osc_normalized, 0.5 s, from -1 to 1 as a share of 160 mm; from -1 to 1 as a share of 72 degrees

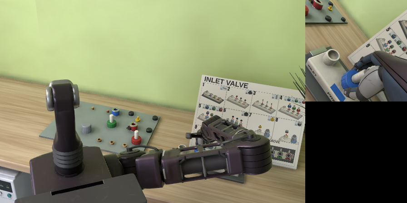R 296 -510 70, 2 -1 -100, 93 -37 2, 33, tips 14 16 104, 20 61 105, 5 61 105, -8 36 47, -18 35 43. Base. Camera -581 62 877, 79 -33 -51, -36 -93 5

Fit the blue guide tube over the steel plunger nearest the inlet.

[0.000, -0.001, -0.034, 0.000, 0.000, 0.000, 0.55, -0.006, -0.002, 0.001, 0.000, 0.000, 0.000, 0.000, 0.000, 0.000, 0.000, 0.000, 0.000, 0.000, 0.000, 0.000, 0.000, 0.000, 0.000]
